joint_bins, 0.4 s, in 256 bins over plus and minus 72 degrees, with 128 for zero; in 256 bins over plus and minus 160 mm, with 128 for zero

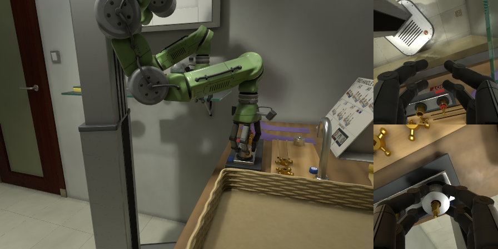R joints -13 -37 45 95 133 130 -75, 337 -137 73, 0 0 -100, -75 -67 0, 19, tips 19 -17 145, 18 18 145, -18 19 146, -18 -19 146. L joints -10 -59 55 122 75 -165 -50, 243 169 191, 0 0 -100, 70 71 0, 24, tips 18 20 147, 18 -20 147, -18 -20 147, -18 20 147. Torso joints 840. Base. Camera 92 -827 345, 8 96 -26, 100 -8 -1

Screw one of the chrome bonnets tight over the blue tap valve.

128 135 116 137 125 133 212 8 128 128 128 128 128 128 128 128 128 128 128 128 128 128 128 128 128 128 128 49 128 128 128 128 128 128 128 128 128 128 128 128 128 128 128 128
